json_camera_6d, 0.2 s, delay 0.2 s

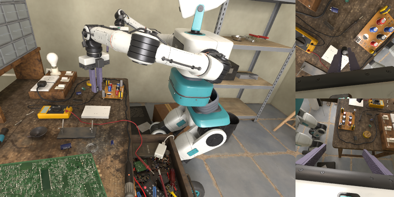R -200 -321 1123, -3 99 -12, -99 -4 -10, 128. L -248 -48 812, -9 85 51, 62 -35 70, 20. Base. Camera 486, 9 -85 -51
{"right": {"position": [-0.200, -0.321, 1.123], "rotation": [0.101, -0.118, -0.988, -0.994, -0.045, -0.096], "gripper": 0.128}, "left": {"position": [-0.248, -0.048, 0.812], "rotation": [-0.778, -0.385, 0.497, 0.622, -0.352, 0.700], "gripper": 0.020}, "base": [0.000, 0.000, 0.000]}

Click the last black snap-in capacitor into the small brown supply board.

{"right": {"position": [-0.200, -0.321, 1.123], "rotation": [0.101, -0.118, -0.988, -0.994, -0.045, -0.096], "gripper": 0.128}, "left": {"position": [-0.221, -0.073, 0.866], "rotation": [-0.995, -0.099, -0.003, 0.048, -0.507, 0.860], "gripper": 0.000}, "base": [0.000, 0.000, 0.000]}
